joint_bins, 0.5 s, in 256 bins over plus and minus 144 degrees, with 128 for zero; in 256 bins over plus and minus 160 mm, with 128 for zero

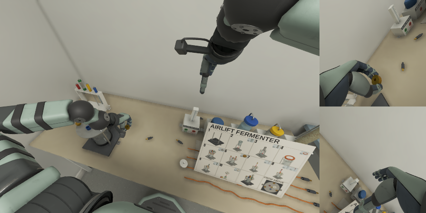R joints 158 8 68 88 74 -31 -11, 456 -22 513, 0 0 -100, 100 0 0, 81, tips 13 -10 103, 18 89 104, 3 90 105, -11 90 102. L joints 147 73 34 141 58 22 -36, 400 279 207, 0 0 -100, -100 9 0, 18, tips 13 -24 104, 21 -54 106, 5 -54 105, -8 -35 47. Torso joints 745. Base. Camera 130 24 718, 66 19 -73, 28 -96 0

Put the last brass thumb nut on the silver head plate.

128 128 128 128 128 128 128 255 128 128 128 128 128 128 128 128 128 128 128 128 140 144 130 128 146 124 126 9 129 128 128 128 128 128 128 128 128 128 127 128 128 128 128 128
